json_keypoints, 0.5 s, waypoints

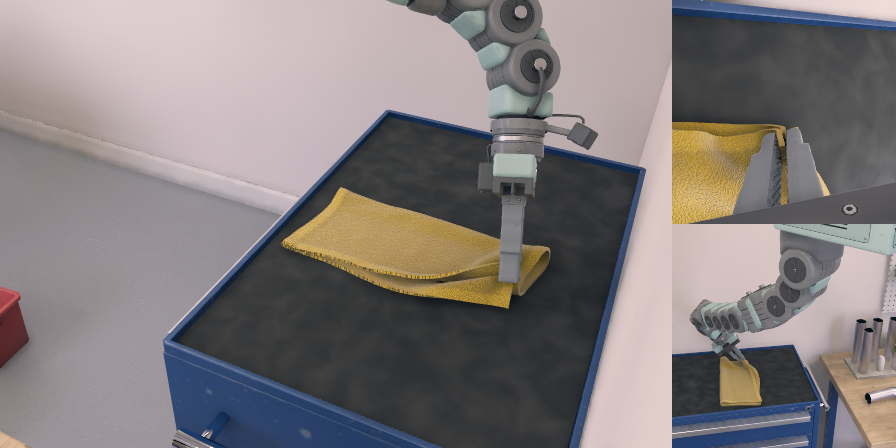R 668 -239 995, -13 -56 -82, -41 -72 55, 8. Camera 336 -884 1555, 14 80 -58, 99 -15 2
{"arm": {"points": [683.5, -171.9, 1093.7, 673.6, -228.5, 987.4, 662.0, -248.7, 1003.0]}}

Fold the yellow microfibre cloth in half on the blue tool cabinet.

{"arm": {"points": [684.3, -170.3, 1094.2, 675.7, -225.1, 986.6, 662.0, -248.9, 1004.8]}}
